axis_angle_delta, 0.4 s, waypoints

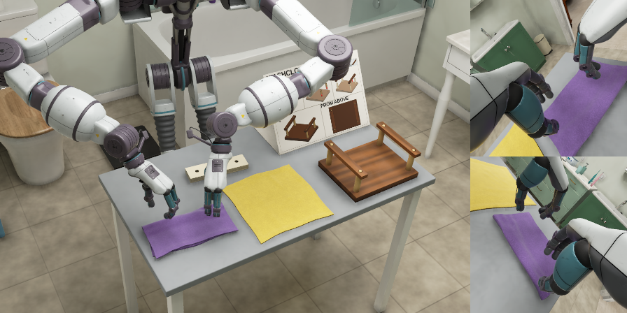R 644 -258 890, 2 -1 -100, 79 61 0, 50, tips 21 23 153, 33 93 155, 9 93 154. L 682 -98 897, -1 -1 -100, -95 31 1, 50, tips 21 -23 153, 34 -93 154, 9 -94 154. Base. Camera 1981 -495 2221, -72 26 -64, 32 95 2

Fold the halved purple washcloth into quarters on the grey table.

right position: -0.6 3.0 -0.2; rotation: -0.02 -0.03 1.00 25.9; gripper: 5.0; thumb: 0.0 0.0 0.0; index: 0.0 0.0 0.0; middle: 0.0 0.0 0.0
left position: 2.9 -2.5 -0.1; rotation: -0.06 0.04 -1.00 26.1; gripper: 5.0; thumb: 0.0 0.0 0.0; index: 0.0 0.0 0.0; middle: 0.0 0.0 0.0
base: 0.0 0.0 0.0
